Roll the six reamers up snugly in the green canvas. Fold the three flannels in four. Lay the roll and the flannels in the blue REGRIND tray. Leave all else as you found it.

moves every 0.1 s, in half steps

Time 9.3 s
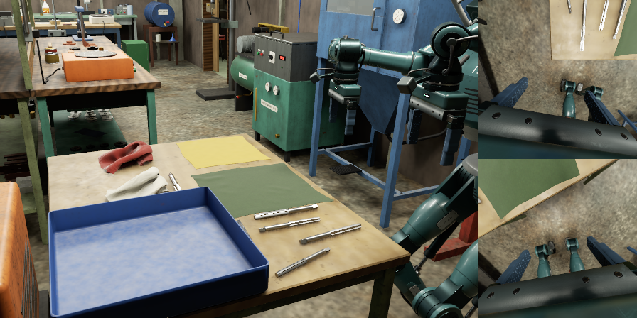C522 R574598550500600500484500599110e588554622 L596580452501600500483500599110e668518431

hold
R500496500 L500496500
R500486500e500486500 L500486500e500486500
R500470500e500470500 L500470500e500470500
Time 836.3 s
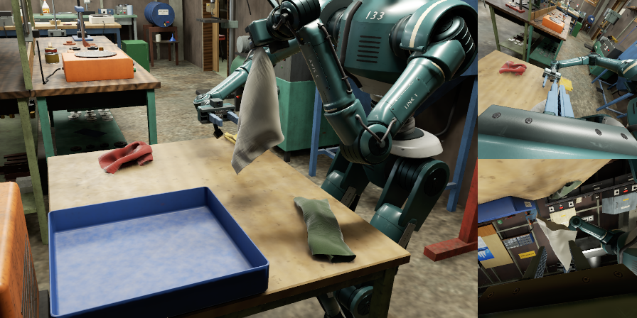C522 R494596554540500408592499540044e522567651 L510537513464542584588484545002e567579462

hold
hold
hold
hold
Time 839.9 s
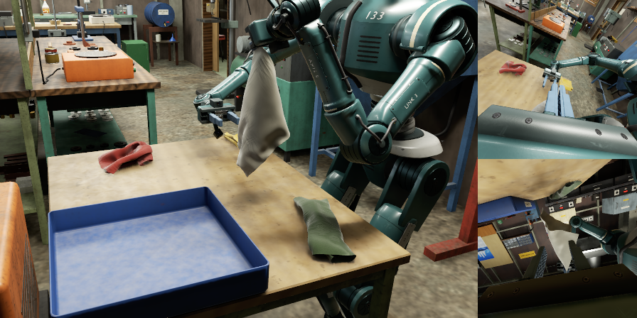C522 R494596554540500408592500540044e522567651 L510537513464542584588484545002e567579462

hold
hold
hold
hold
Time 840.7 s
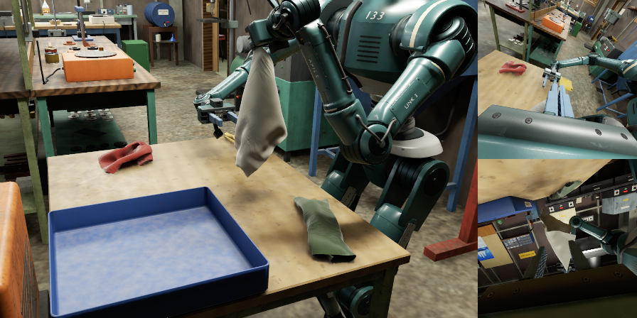C522 R494596554540500408592500540044e522567651 L510537513464542584588484545002e567579462

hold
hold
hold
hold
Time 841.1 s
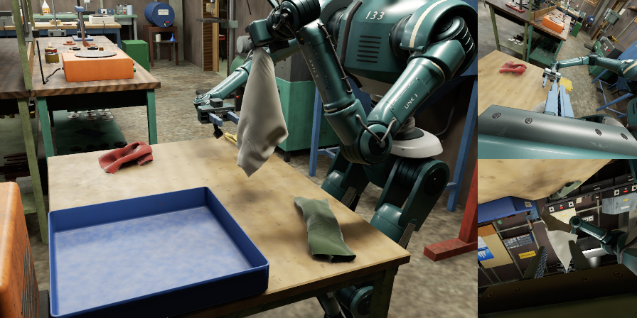C522 R494596554540500408592500540044e522567651 L510537513464542584588484545002e567579462

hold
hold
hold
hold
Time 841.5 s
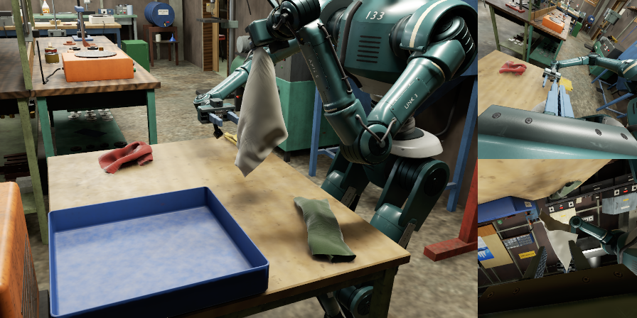C522 R494596554540500408592500540044e522567651 L510537513464542584588484545002e567579462

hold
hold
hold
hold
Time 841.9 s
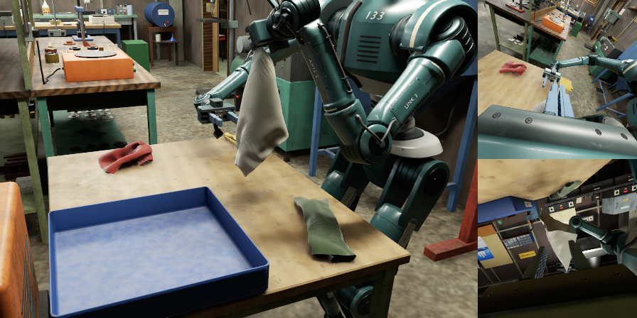C522 R494596554540500408592500540044e522567651 L510537513464542584588484545002e567579462

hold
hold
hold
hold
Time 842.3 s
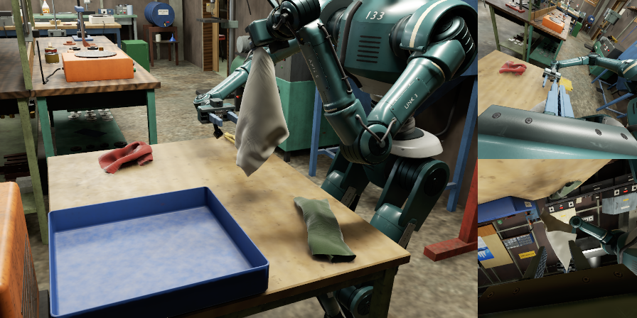C522 R494596554540500408592500540044e522567651 L510537513464542584588484545002e567579462

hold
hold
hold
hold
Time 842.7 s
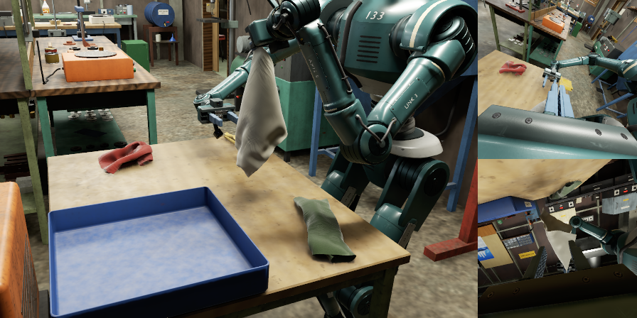C522 R494596554540500408592500540044e522567651 L510537513464542584588484545002e567579462

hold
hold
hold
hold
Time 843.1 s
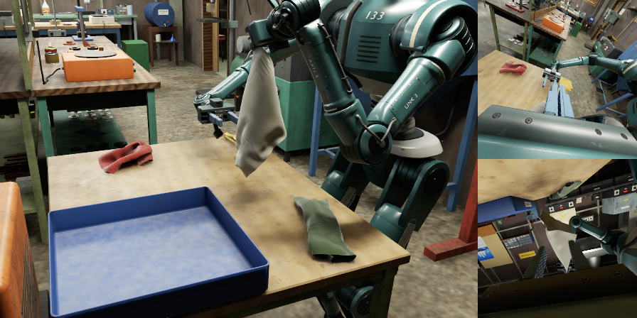C522 R494596554540500408592500540044e522567651 L510537513464542584588484545002e567579462

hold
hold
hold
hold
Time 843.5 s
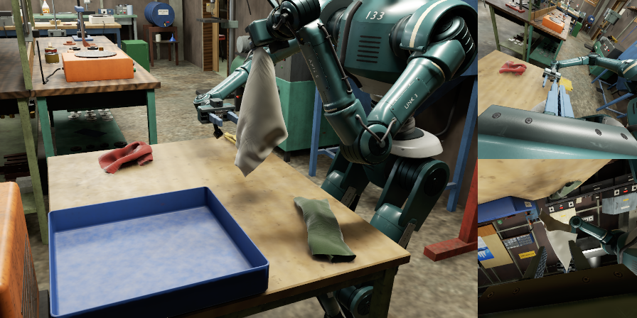C522 R494596554540500408592500540044e522567651 L510537513464542584588484545002e567579462

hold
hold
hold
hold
R500500500500500500504
